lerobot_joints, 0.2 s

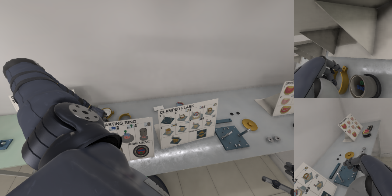R joints -18 23 23 141 48 -64 58, 430 -253 361, 41 73 -55, 86 -51 -2, 96, tips 15 -12 123, 21 106 124, 4 106 125, -13 107 122, -28 104 102. L joints 32 94 -109 80 12 48 -9, 193 551 98, 35 5 -94, -12 99 1, 58, tips 15 3 125, 14 -97 126, 6 -44 74, -10 -41 66, -22 -39 58. Torso joints 929. Base. Head 41 49. Camera 109 52 788, 50 43 -75, 66 -75 0
{"right_j1.pos": -17.9, "right_j2.pos": 23.1, "right_j3.pos": 23.1, "right_j4.pos": 140.6, "right_j5.pos": 47.6, "right_j6.pos": -64.0, "right_j7.pos": 58.2, "right_grip.pos": 100, "right_thumb_x.pos": 14.9, "right_thumb_y.pos": -12.0, "right_thumb_z.pos": 123.1, "right_index_x.pos": 21.1, "right_index_y.pos": 105.6, "right_index_z.pos": 124.2, "right_middle_x.pos": 3.9, "right_middle_y.pos": 106.3, "right_middle_z.pos": 125.3, "right_ring_x.pos": -12.5, "right_ring_y.pos": 106.7, "right_ring_z.pos": 121.6, "right_little_x.pos": -28.1, "right_little_y.pos": 104.4, "right_little_z.pos": 102.2, "left_j1.pos": 31.8, "left_j2.pos": 93.6, "left_j3.pos": -109.2, "left_j4.pos": 80.3, "left_j5.pos": 12.4, "left_j6.pos": 48.3, "left_j7.pos": -8.8, "left_grip.pos": 61, "left_thumb_x.pos": 14.6, "left_thumb_y.pos": 2.9, "left_thumb_z.pos": 125.0, "left_index_x.pos": 14.5, "left_index_y.pos": -97.3, "left_index_z.pos": 125.8, "left_middle_x.pos": 6.0, "left_middle_y.pos": -43.8, "left_middle_z.pos": 74.1, "left_ring_x.pos": -9.6, "left_ring_y.pos": -40.6, "left_ring_z.pos": 65.8, "left_little_x.pos": -21.5, "left_little_y.pos": -39.4, "left_little_z.pos": 58.3, "t1.pos": 929.3, "forward.pos": 0.0, "left.pos": 0.0, "turn_left.pos": 0.0, "pan.pos": 41.2, "tilt.pos": 48.8}

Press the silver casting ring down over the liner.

{"right_j1.pos": -17.9, "right_j2.pos": 23.1, "right_j3.pos": 23.0, "right_j4.pos": 140.5, "right_j5.pos": 47.6, "right_j6.pos": -64.0, "right_j7.pos": 58.2, "right_grip.pos": 100, "right_thumb_x.pos": 14.9, "right_thumb_y.pos": -12.0, "right_thumb_z.pos": 123.1, "right_index_x.pos": 21.1, "right_index_y.pos": 105.6, "right_index_z.pos": 124.3, "right_middle_x.pos": 3.9, "right_middle_y.pos": 106.3, "right_middle_z.pos": 125.3, "right_ring_x.pos": -12.6, "right_ring_y.pos": 106.7, "right_ring_z.pos": 121.6, "right_little_x.pos": -28.2, "right_little_y.pos": 104.3, "right_little_z.pos": 102.2, "left_j1.pos": 32.7, "left_j2.pos": 99.1, "left_j3.pos": -103.3, "left_j4.pos": 85.1, "left_j5.pos": 2.8, "left_j6.pos": 48.0, "left_j7.pos": 0.8, "left_grip.pos": 66, "left_thumb_x.pos": 14.7, "left_thumb_y.pos": 6.8, "left_thumb_z.pos": 124.6, "left_index_x.pos": 14.7, "left_index_y.pos": -99.9, "left_index_z.pos": 125.5, "left_middle_x.pos": 6.0, "left_middle_y.pos": -43.8, "left_middle_z.pos": 74.3, "left_ring_x.pos": -9.6, "left_ring_y.pos": -40.6, "left_ring_z.pos": 66.4, "left_little_x.pos": -21.5, "left_little_y.pos": -39.5, "left_little_z.pos": 59.3, "t1.pos": 929.3, "forward.pos": -0.2, "left.pos": 0.0, "turn_left.pos": 0.0, "pan.pos": 41.1, "tilt.pos": 48.8}
